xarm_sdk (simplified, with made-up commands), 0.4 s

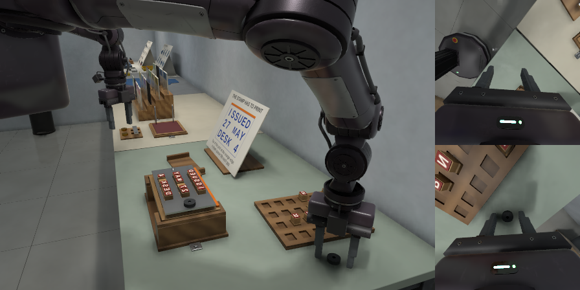R 457 -448 774, 0 0 -100, 32 -95 0, 48. L 413 318 892, 0 0 -100, 98 18 0, 60. Base. Camera -52 -665 1203, 63 69 -36, 73 -68 -1
right.set_servo_cartesian([457.4, -447.8, 774.2, -180.0, 0.1, 18.7])
right.set_gripper_position(374)
left.set_servo_cartesian([413.2, 317.7, 892.0, -180.0, 0.1, 100.2])
left.set_gripper_position(464)
base.move(0.0, 0.0, 0.0)

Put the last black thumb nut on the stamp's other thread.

right.set_servo_cartesian([457.4, -447.6, 773.4, -179.9, 0.2, 18.7])
right.set_gripper_position(3)
base.move(0.1, 0.0, 0.0)
